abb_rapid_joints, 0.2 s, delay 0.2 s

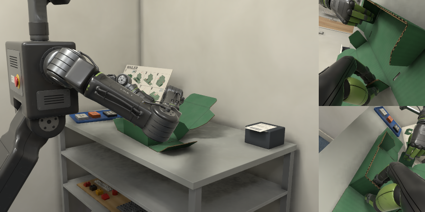R joints 49 41 -57 101 83 -67 -44, 442 -95 32, 7 1 -100, 2 100 1, 0, tips 15 38 124, 20 50 125, 6 49 125, -10 43 56, -22 42 51. L joints 52 42 -57 95 76 -52 -63, 550 123 56, 52 -2 -86, 4 100 0, 0, tips 15 -40 123, 21 -52 124, 7 -52 125, -10 -41 58, -21 -41 53. Torso joints 431. Base. Camera -295 -1203 442, 55 81 -20, 83 -56 0
T_ROB_R: MoveAbsJ [49.3,40.7,-57.5,101.4,83.2,-66.9,-43.6], vmax, fine, tool0;
T_ROB_R: g_MoveTo 0.0;
T_ROB_R: Set_thumb [14.5,37.9,123.7];
T_ROB_R: Set_index [20.3,50.0,124.9];
T_ROB_R: Set_middle [6.5,49.4,125.4];
T_ROB_R: Set_ring [-10.5,42.9,55.6];
T_ROB_R: Set_little [-22.2,42.1,50.8];
T_ROB_L: MoveAbsJ [51.9,42.1,-57.2,95.4,76.3,-51.9,-63.5], vmax, fine, tool0;
T_ROB_L: g_MoveTo 0.0;
T_ROB_L: Set_thumb [14.9,-39.7,123.3];
T_ROB_L: Set_index [20.9,-51.7,124.0];
T_ROB_L: Set_middle [7.2,-51.5,124.8];
T_ROB_L: Set_ring [-9.6,-41.0,57.8];
T_ROB_L: Set_little [-21.3,-40.9,52.9];
Set_torso [431.3];
Set_base [0.0,0.0,0.0];

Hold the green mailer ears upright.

T_ROB_R: MoveAbsJ [49.2,40.6,-57.7,101.0,82.9,-66.6,-43.9], vmax, fine, tool0;
T_ROB_R: Set_thumb [13.5,67.9,109.7];
T_ROB_R: Set_index [19.4,35.0,117.7];
T_ROB_R: Set_middle [4.5,29.4,111.4];
T_ROB_R: Set_ring [-10.6,43.1,55.2];
T_ROB_R: Set_little [-21.7,42.1,50.9];
T_ROB_L: MoveAbsJ [42.4,47.3,-56.9,105.5,62.4,-38.7,-60.6], vmax, fine, tool0;
T_ROB_L: Set_thumb [19.0,-68.6,108.7];
T_ROB_L: Set_index [19.9,-38.9,117.5];
T_ROB_L: Set_middle [4.2,-35.7,115.1];
T_ROB_L: Set_ring [-10.6,-42.0,55.8];
T_ROB_L: Set_little [-21.3,-41.9,50.9];
Set_base [0.0,-0.1,0.0];
